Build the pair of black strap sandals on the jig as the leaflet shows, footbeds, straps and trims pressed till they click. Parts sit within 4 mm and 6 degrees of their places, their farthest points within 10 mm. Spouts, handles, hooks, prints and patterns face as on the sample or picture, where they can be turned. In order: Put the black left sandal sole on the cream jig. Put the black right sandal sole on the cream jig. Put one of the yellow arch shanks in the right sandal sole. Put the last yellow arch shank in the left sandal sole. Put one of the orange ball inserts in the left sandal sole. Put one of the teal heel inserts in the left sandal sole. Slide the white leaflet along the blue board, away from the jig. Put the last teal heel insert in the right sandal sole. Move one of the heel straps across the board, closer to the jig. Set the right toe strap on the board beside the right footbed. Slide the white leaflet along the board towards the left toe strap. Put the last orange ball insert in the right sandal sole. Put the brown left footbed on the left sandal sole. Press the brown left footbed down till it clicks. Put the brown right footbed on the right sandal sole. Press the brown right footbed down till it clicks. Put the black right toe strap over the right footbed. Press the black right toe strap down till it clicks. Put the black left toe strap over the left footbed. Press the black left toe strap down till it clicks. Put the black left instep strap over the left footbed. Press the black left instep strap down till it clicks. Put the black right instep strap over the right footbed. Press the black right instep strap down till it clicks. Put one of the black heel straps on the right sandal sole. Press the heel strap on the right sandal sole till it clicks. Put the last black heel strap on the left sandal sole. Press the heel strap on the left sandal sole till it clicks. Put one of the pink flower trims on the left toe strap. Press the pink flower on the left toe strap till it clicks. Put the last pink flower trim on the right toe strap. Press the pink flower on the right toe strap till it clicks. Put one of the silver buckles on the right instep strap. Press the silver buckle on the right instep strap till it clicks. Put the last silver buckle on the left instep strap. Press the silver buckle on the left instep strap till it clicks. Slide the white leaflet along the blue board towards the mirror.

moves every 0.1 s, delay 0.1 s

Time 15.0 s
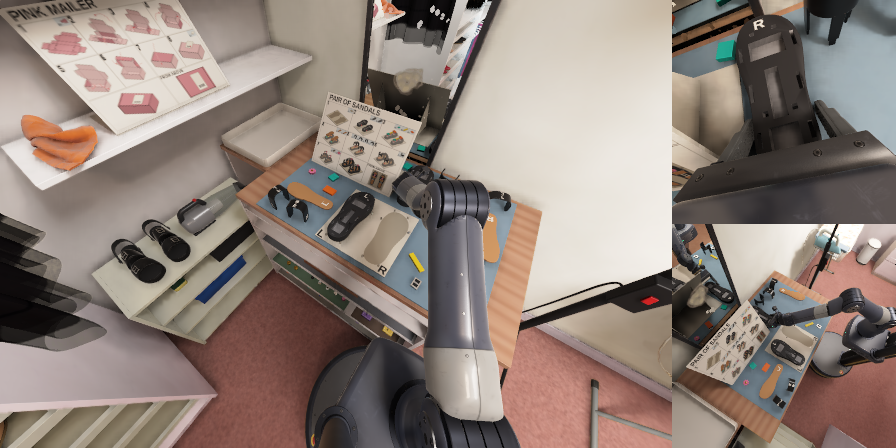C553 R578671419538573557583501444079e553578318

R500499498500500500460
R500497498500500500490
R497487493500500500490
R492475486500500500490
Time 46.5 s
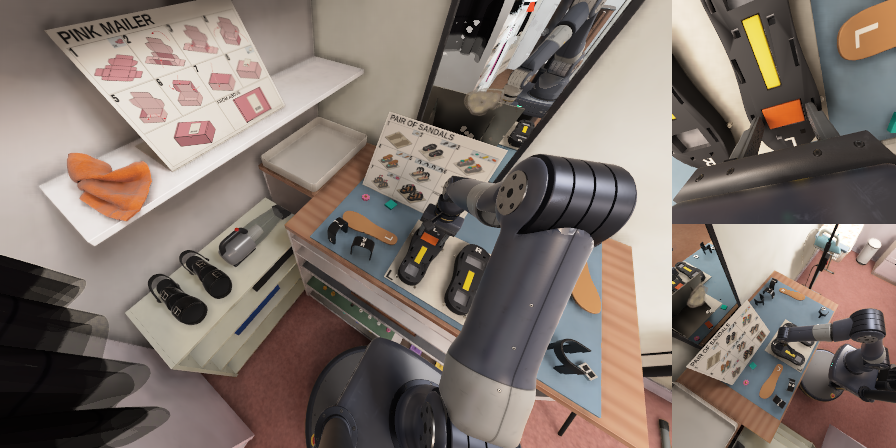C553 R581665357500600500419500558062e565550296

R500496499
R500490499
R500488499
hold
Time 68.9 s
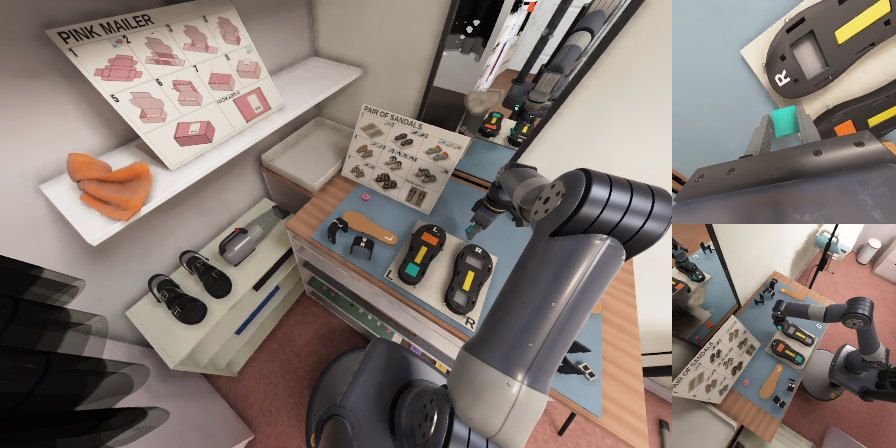C553 R612656352496599488416490446035e581554294

R480496455483530506500
R480497454482530504500
R480498455481529503500
R481498455479528502500
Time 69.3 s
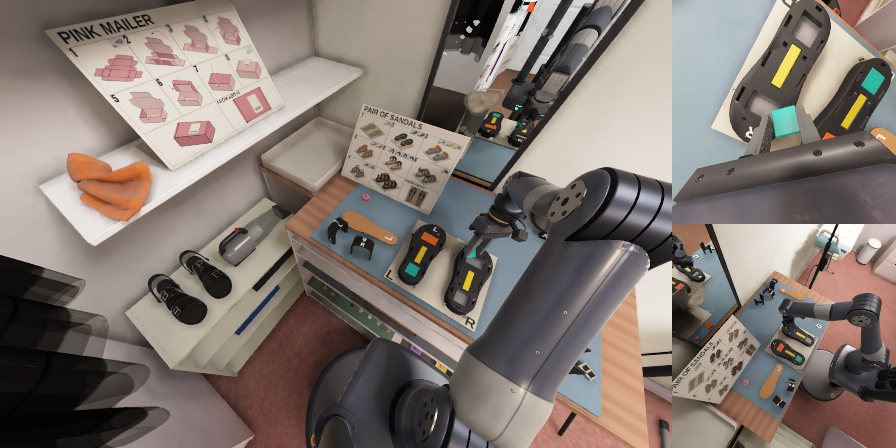C553 R604655333479593470403475492035e582551290

R481499456478527501500
R481501456477526499500
R481504456477525498500
R484507463479520498500
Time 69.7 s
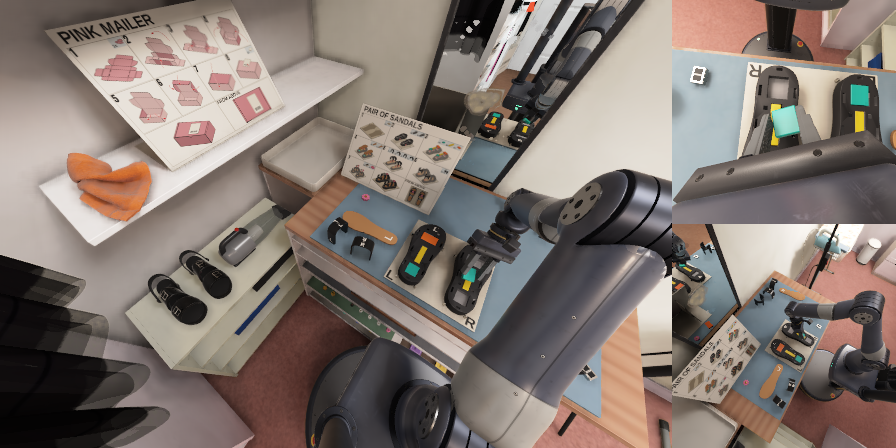C553 R596655314463580453410481538035e584551289

R489511475485513498500
R494510485491508499500
R498505493
hold
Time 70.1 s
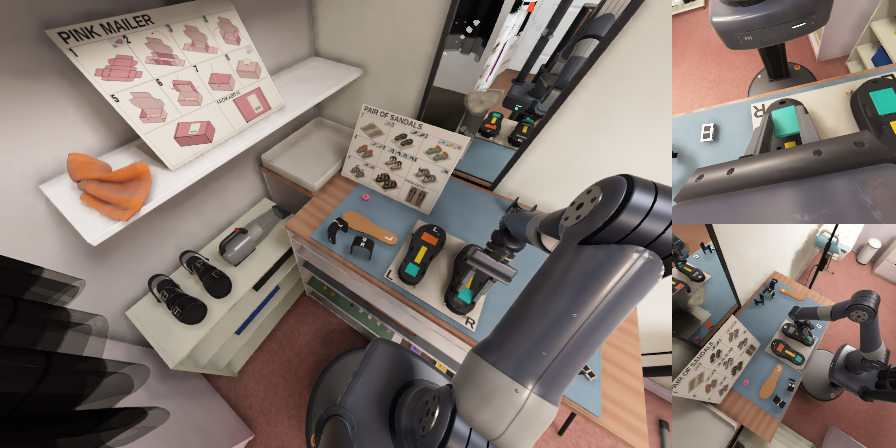C553 R592659304455571445418492557035e587554290

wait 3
R500500500
R499500500
R499500500
hold
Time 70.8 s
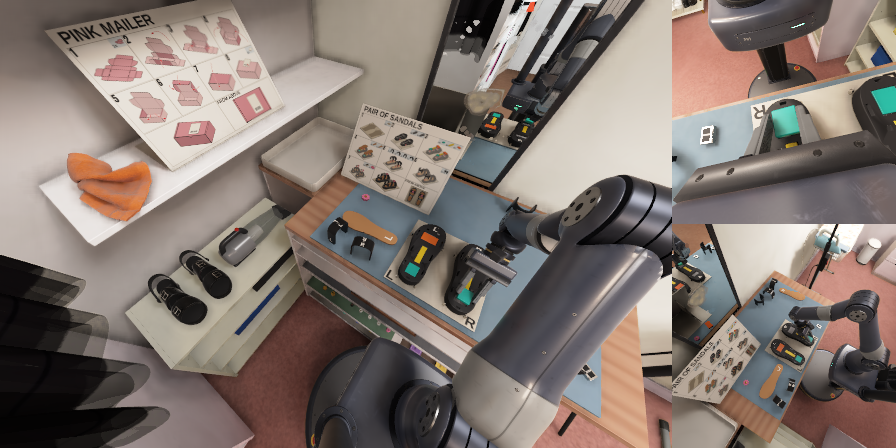C553 R591659305456571446418492556035e587554290

hold
R500503499
R500505499
R500505500500501500500
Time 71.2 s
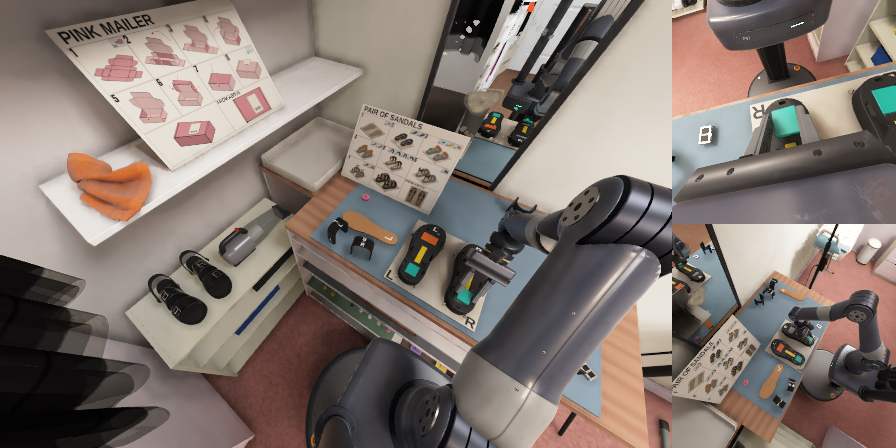C553 R591660305456571446418492556035e587555291

R500504499
R500503497
R500501495
R500500497497500499500
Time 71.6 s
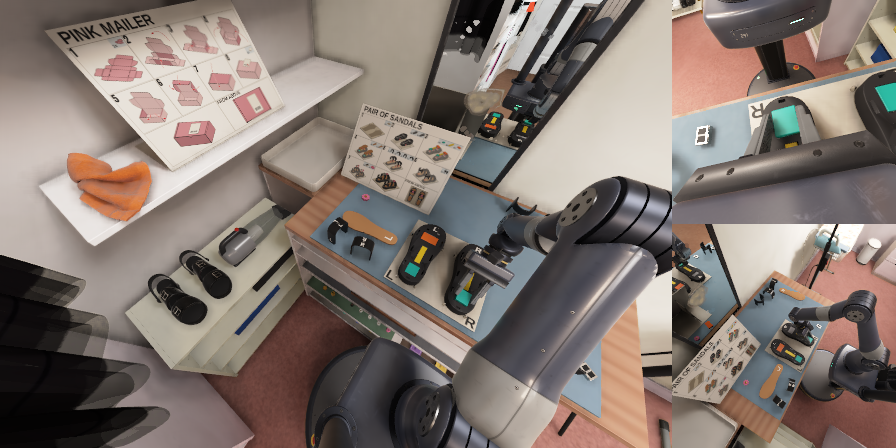C553 R592662304455571446418492557035e588555291

R500501500493500499500
R499502502492500499500
R500502501494500499500
R500502500497500499500
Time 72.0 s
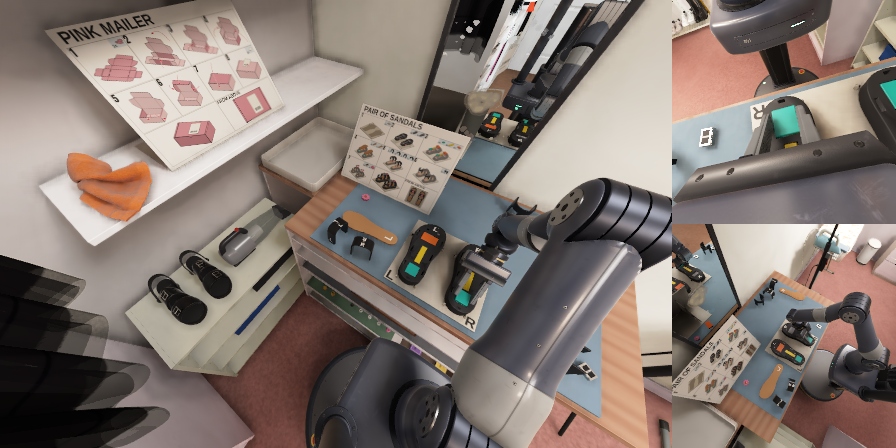C553 R592663304456566439418499558035e588559295

hold
hold
R499500500500500500510
R499500500500500500509
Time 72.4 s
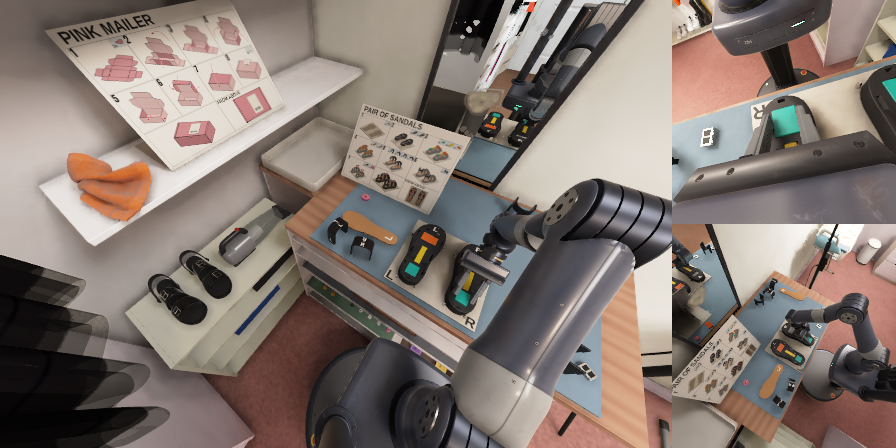C553 R591663305456566438418500558040e588560295

hold
hold
R500499499
R501494498
R501489498
